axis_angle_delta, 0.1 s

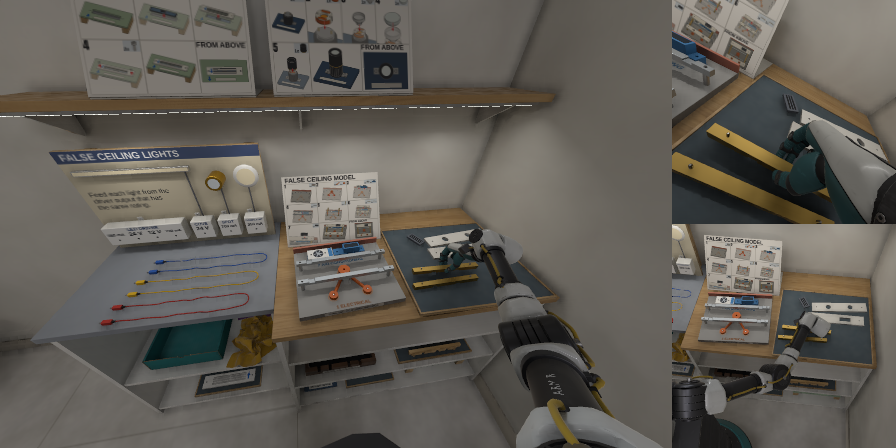R 517 -601 848, 7 20 -98, 98 -17 3, 14, tips 14 33 125, 22 61 125, 3 61 123, -10 40 66, -21 39 60. Base. Camera 92 -34 1469, 77 -25 -59, -30 -95 1

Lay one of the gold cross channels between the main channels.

position: 0.0 -0.1 0.4; rotation: 0.39 -0.04 -0.92 0.1; gripper: 0.0; thumb: 0.0 1.2 -0.3; index: 0.0 -0.5 -0.1; middle: 0.0 -0.5 -0.2; ring: 0.0 0.0 0.0; little: 0.1 0.0 0.0
base: 0.0 0.0 0.0
